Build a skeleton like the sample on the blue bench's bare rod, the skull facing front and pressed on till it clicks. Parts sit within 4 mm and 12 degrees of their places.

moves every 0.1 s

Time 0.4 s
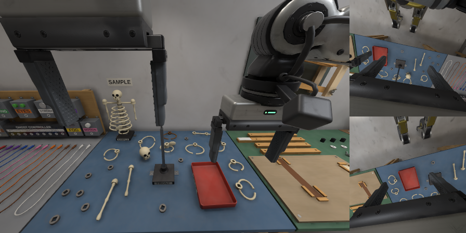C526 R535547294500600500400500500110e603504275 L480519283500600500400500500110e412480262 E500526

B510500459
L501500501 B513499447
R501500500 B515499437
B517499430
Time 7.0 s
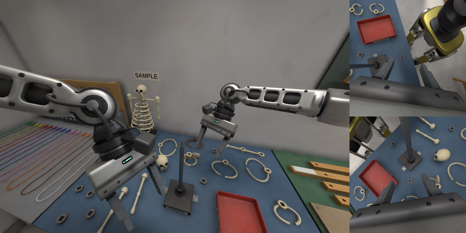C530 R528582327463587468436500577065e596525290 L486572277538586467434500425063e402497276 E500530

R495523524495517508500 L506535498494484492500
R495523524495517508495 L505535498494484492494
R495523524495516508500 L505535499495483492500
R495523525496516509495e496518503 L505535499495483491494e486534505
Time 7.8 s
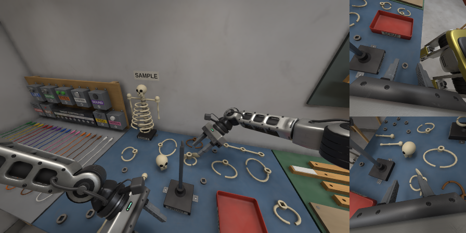C530 R524601347431571484477500597050e592543294 L491601276570569480473500404046e392525281 E500530

R496523528499514508500 L504532499499491494500e502527506
R497521525500510506500 L503523498500495497500e504517506
R497514518500505503500 L502514499500498499500e504511504
R499508510 L501507500e502506502
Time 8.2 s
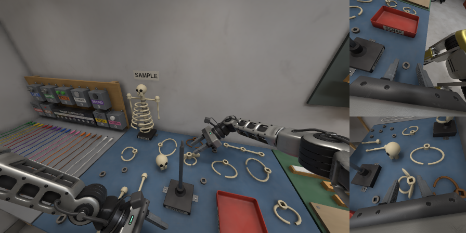C530 R523609358424564494492500600047e586552295 L492611276576564486482500402046e392534283 E500530

R499503505 L500503500e500502501
R500502502
hold
hold
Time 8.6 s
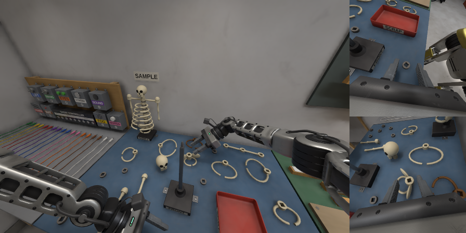C530 R523611359424564494492500600047e583553296 L492613276575564486482500402046e393535283 E500530

hold
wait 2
E499508
E495531
E491561
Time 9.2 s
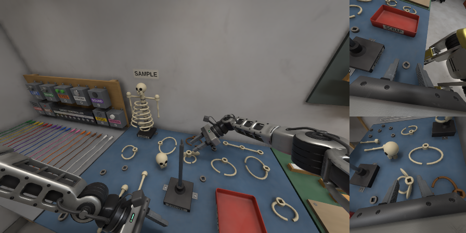C531 R523610359424564494492500600047e583553297 L492613276575564487482500402046e393535283 E499531

E488581
E488581
E492559
hold
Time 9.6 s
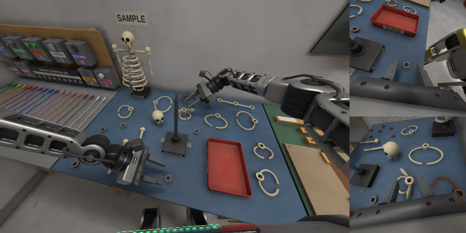C548 R516604363424564490487500599047e580546303 L490606278576564490487500401046e390528281 E497548

hold
hold
hold
hold
hold
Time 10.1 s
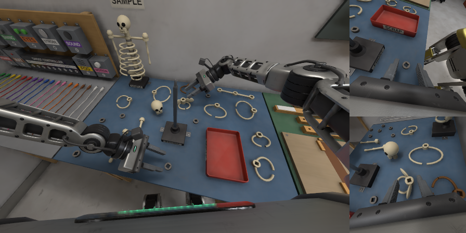C553 R515602364424564489486500599047e579544305 L490604279576564491488500401046e390527281 E496553

R496507500
R491515499
R488521498
R488522498
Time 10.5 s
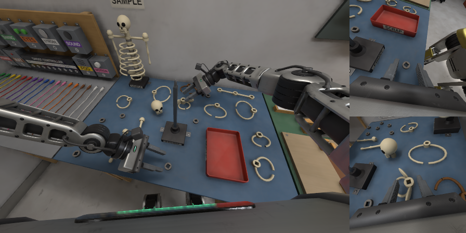C553 R512609364424564489486500599047e576547305 L490605279576564491488500401046e390527281 E496553

R492518499
R495512500
R498505500
hold
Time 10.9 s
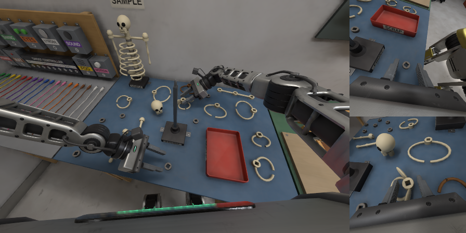C553 R510613363424564489486500599047e572551305 L490604279576564491488500401046e390527281 E496553

R501500500
R501500500500500500460
R500501500500500500460
R500501500500500500460
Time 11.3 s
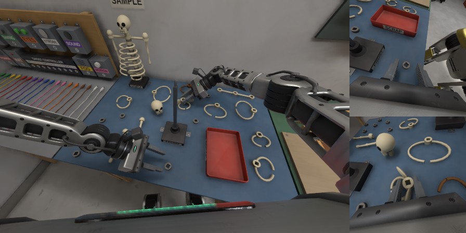C553 R510613364424564489486500599028e572551305 L490604279576564491488500401046e390527281 E496553

R500501500500500500490
R500501500500500500490
R500501500500500500490
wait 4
R500491500
R500479499
R498463495500502500500
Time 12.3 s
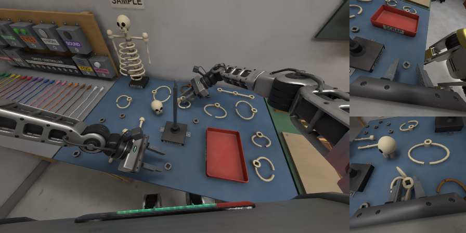C553 R510609363424564490486500599028e575548305 L490605279576564491488500401046e390527281 E496553

R497453488500505500500
R496448483500507500500
R495448480500507501500
R494449479500508501500
